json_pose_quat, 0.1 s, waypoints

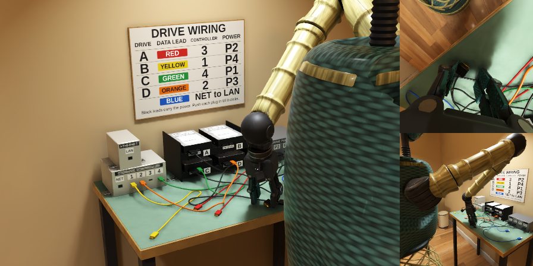R 488 -105 26, 14 -24 -96, 85 53 -1, 46. Base. Camera -493 692 619, 82 -49 -30, -52 -85 -3
{"arm": {"position": [0.488, -0.105, 0.026], "rotation": [0.119, 0.481, 0.866, -0.070], "gripper": 0.046}, "base": [0.000, 0.000, 0.000]}

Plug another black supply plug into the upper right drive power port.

{"arm": {"position": [0.497, -0.098, 0.026], "rotation": [0.115, 0.509, 0.850, -0.072]}}
